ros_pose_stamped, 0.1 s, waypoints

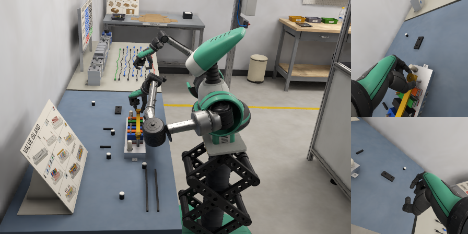R 379 -418 225, 0 2 -100, 100 0 0, 16, tips 17 25 106, 17 68 108, 7 44 74, -10 40 66, -21 39 59. L 402 -128 109, 1 0 -100, -76 65 0, 13, tips 15 -26 124, 16 -64 126, 7 -44 65, -10 -42 57, -22 -42 52. Base. Camera 421 1564 897, -11 -89 -44, -99 9 7
right_pose: {position: {x: 0.3788, y: -0.4183, z: 0.2247}, orientation: {x: -0.708, y: -0.706, z: -0.007, w: 0.004}}
right_gripper: {position: 0.0158}
right_thumb: {thumb_x: 0.0172, thumb_y: 0.0252, thumb_z: 0.1063}
right_index: {index_x: 0.0174, index_y: 0.0682, index_z: 0.1079}
right_middle: {middle_x: 0.0066, middle_y: 0.0437, middle_z: 0.0736}
right_ring: {ring_x: -0.0097, ring_y: 0.0400, ring_z: 0.0662}
right_little: {little_x: -0.0215, little_y: 0.0394, little_z: 0.0593}
left_pose: {position: {x: 0.4024, y: -0.1278, z: 0.1095}, orientation: {x: -0.420, y: 0.908, z: -0.001, w: 0.003}}
left_gripper: {position: 0.0133}
left_thumb: {thumb_x: 0.0153, thumb_y: -0.0260, thumb_z: 0.1244}
left_index: {index_x: 0.0156, index_y: -0.0640, index_z: 0.1258}
left_middle: {middle_x: 0.0065, middle_y: -0.0445, middle_z: 0.0646}
left_ring: {ring_x: -0.0097, ring_y: -0.0425, ring_z: 0.0570}
left_little: {little_x: -0.0220, little_y: -0.0416, little_z: 0.0519}
base: {forward: 0.0000, left: 0.0000, turn_left: 0.000}

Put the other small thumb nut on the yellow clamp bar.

right_pose: {position: {x: 0.3795, y: -0.4181, z: 0.2239}, orientation: {x: -0.708, y: -0.706, z: -0.007, w: 0.004}}
right_gripper: {position: 0.0168}
right_thumb: {thumb_x: 0.0172, thumb_y: 0.0252, thumb_z: 0.1062}
right_middle: {middle_x: 0.0066, middle_y: 0.0437, middle_z: 0.0733}
right_ring: {ring_x: -0.0098, ring_y: 0.0399, ring_z: 0.0655}
right_little: {little_x: -0.0210, little_y: 0.0395, little_z: 0.0594}
left_pose: {position: {x: 0.4029, y: -0.1278, z: 0.1112}, orientation: {x: -0.423, y: 0.906, z: 0.000, w: 0.001}}
left_gripper: {position: 0.0000}
left_thumb: {thumb_x: 0.0162, thumb_y: -0.0357, thumb_z: 0.1225}
left_index: {index_x: 0.0166, index_y: -0.0551, index_z: 0.1239}
left_middle: {middle_x: 0.0065, middle_y: -0.0445, middle_z: 0.0636}
left_ring: {ring_x: -0.0107, ring_y: -0.0435, ring_z: 0.0560}
left_little: {little_x: -0.0213, little_y: -0.0417, little_z: 0.0519}
base: {forward: 0.0000, left: -0.0004, turn_left: 0.000}
